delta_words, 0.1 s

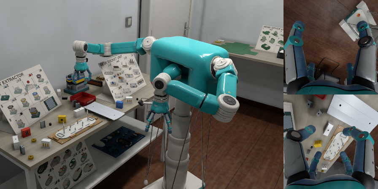R -335 689 1679, 0 100 0, 58 0 -81, 78, tips 0 -49 123, 42 0 123, 0 42 123, -42 0 123. L 108 694 1196, 0 100 0, -66 0 76, 126, tips 0 73 123, 73 0 123, 0 -73 123, -73 0 123. Base. Camera 912, 2 41 91, 100 -4 0

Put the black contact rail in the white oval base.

R left 49 up 1 away 42 cw 2 close 17t500509500i492500500m500492500r508500500 L right 0 B500500500
